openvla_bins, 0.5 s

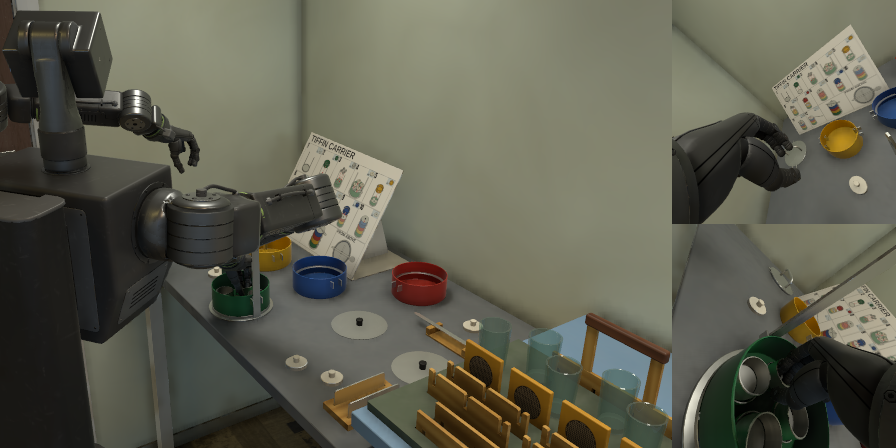R -217 152 1691, 15 88 44, 14 -46 88, 11, tips 12 28 105, 20 51 105, 5 52 105, -9 36 48, -18 34 44. L -347 -137 1689, 9 84 53, -52 50 -70, 24, tips 12 -21 105, 20 -57 105, 5 -58 105, -8 -33 56, -18 -32 50. Base. Camera 820, 2 -93 -38

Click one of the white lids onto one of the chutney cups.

128 109 119 128 128 128 39 128 129 129 128 128 128 128 128 128 129 126 131 127 129 130 132 146 139 125 129 126 75 128 128 128 128 128 128 128 128 128 128 128 128 128 128 128 128 128 128
